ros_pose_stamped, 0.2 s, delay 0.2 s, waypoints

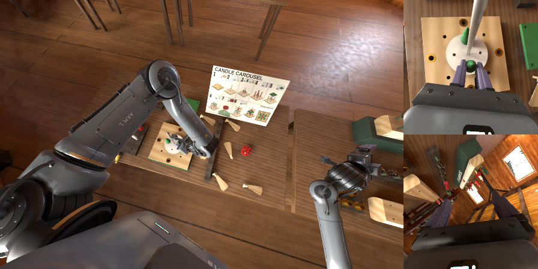R 619 -486 307, 73 -61 -31, 68 56 48, 94. L 347 253 85, 2 58 -81, 100 -2 0, 24. Base. Head 30 69. Camera 208 28 827, 31 18 -93, 50 -87 0
right_pose: {position: {x: 0.6194, y: -0.4861, z: 0.3065}, orientation: {x: 0.466, y: 0.662, z: -0.051, w: 0.585}}
right_gripper: {position: 0.0940}
left_pose: {position: {x: 0.3471, y: 0.2534, z: 0.0845}, orientation: {x: -0.681, y: -0.665, z: -0.221, w: 0.213}}
left_gripper: {position: 0.0239}
base: {forward: 0.0000, left: 0.0000, turn_left: 0.000}
head: {pan: 0.524, tilt: 1.200}

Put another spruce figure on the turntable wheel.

right_pose: {position: {x: 0.6193, y: -0.4862, z: 0.3067}, orientation: {x: 0.466, y: 0.662, z: -0.051, w: 0.585}}
left_pose: {position: {x: 0.3467, y: 0.2545, z: 0.0768}, orientation: {x: -0.681, y: -0.665, z: -0.221, w: 0.213}}
left_gripper: {position: 0.0181}
base: {forward: -0.0002, left: -0.0006, turn_left: 0.000}
